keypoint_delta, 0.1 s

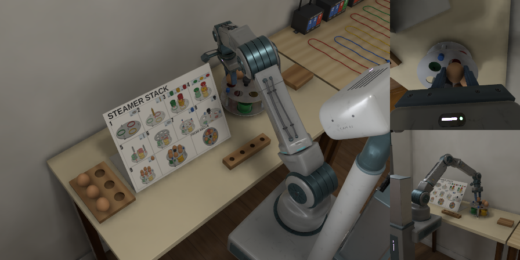R 142 1062 1216, 17 98 8, -39 -1 92, 42. Base. Camera 1187, 0 75 66, 100 0 0

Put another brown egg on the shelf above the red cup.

R500513499498500504502500496 B500500500
